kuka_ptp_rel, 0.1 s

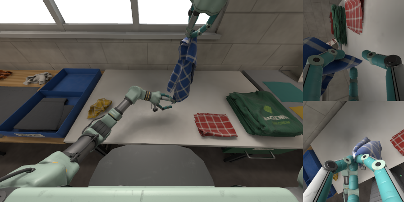R joints 141 31 -107 97 -101 96 15, 525 -142 1319, 50 4 -87, -82 -30 -48, 0, tips 0 -6 148, 10 6 148, -4 3 148. L joints 43 9 -43 75 112 -72 -12, 529 -131 926, -2 -94 -34, -49 31 -81, 41, tips 0 28 147, 25 -14 147, -25 -14 146. Torso joints 397. Base. Head 0 49. Camera 105 -1 1429, 66 0 -75, 0 -100 0

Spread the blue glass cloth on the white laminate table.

R: GRIP(33.1)
L: GRIP(32.3)
L: SET_thumb({thumb_x 0.0, thumb_y -1.3, thumb_z 0.0})
L: SET_index({index_x -1.0, index_y 0.5, index_z 0.0})
